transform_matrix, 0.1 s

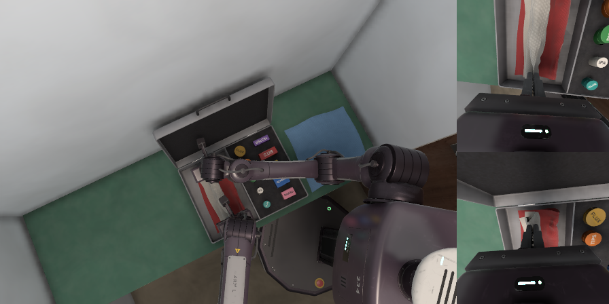R 531 -200 895, 17 -10 -98, -80 -59 -8, 2. L 419 -47 894, 17 -9 -98, -80 -59 -9, 2. Base. Camera 430 -57 2110, 3 -18 -98, -98 -18 0
right matrix: 0.573 -0.802 0.170 0.531 -0.800 -0.592 -0.096 -0.200 0.178 -0.081 -0.981 0.895; gripper: 0.002
left matrix: 0.571 -0.802 0.172 0.419 -0.802 -0.591 -0.092 -0.047 0.175 -0.086 -0.981 0.894; gripper: 0.002
base: 0.000 0.000 0.000

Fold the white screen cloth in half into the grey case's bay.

right matrix: 0.573 -0.802 0.169 0.532 -0.800 -0.592 -0.097 -0.199 0.178 -0.080 -0.981 0.896; gripper: 0.000
left matrix: 0.572 -0.802 0.172 0.419 -0.802 -0.591 -0.091 -0.046 0.175 -0.086 -0.981 0.896; gripper: 0.000
